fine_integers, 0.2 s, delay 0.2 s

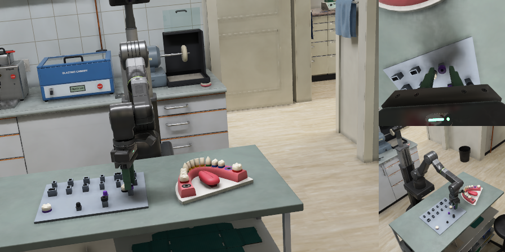R 693 -46 929, -1 0 -100, 97 -23 -1, 37. Base. Camera 2191 44 1567, -95 7 -30, 10 99 -8
69253,-4559,92872,-24587,-19524,136,3671,0,0,0

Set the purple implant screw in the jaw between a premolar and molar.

69284,-4584,92195,-24594,-19528,117,3671,14,-2,4
